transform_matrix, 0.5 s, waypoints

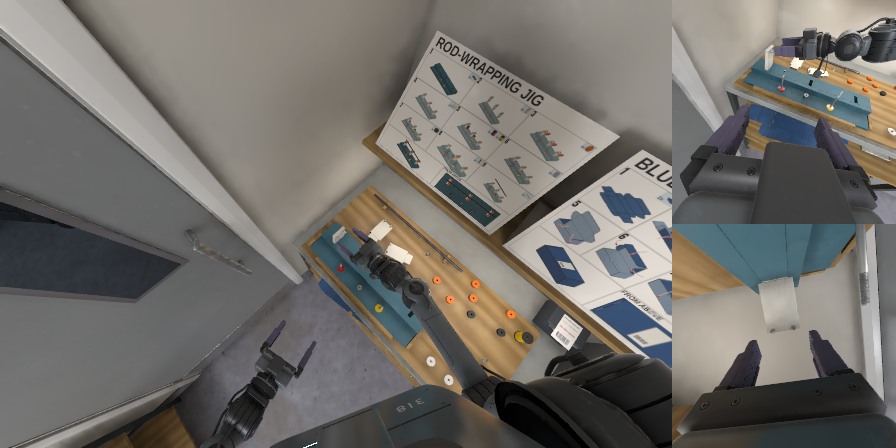R 447 -138 144, 86 41 -31, -43 90 -1, 68. L 201 104 201, 60 -68 -42, -75 -66 0, 94. Base. Camera 213 -17 956, 34 -11 -93, -31 -95 0
right matrix: -0.277 -0.432 0.858 0.447 -0.139 0.902 0.409 -0.138 -0.951 -0.006 -0.310 0.144; gripper: 0.068
left matrix: 0.276 -0.754 0.596 0.201 -0.319 -0.657 -0.683 0.104 0.907 -0.001 -0.422 0.201; gripper: 0.094
base: 0.000 0.000 0.000

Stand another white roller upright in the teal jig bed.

right matrix: -0.317 -0.503 0.804 0.436 -0.442 0.828 0.344 -0.155 -0.839 -0.246 -0.485 0.169; gripper: 0.072
left matrix: 0.276 -0.754 0.596 0.201 -0.319 -0.657 -0.683 0.104 0.907 -0.002 -0.422 0.201
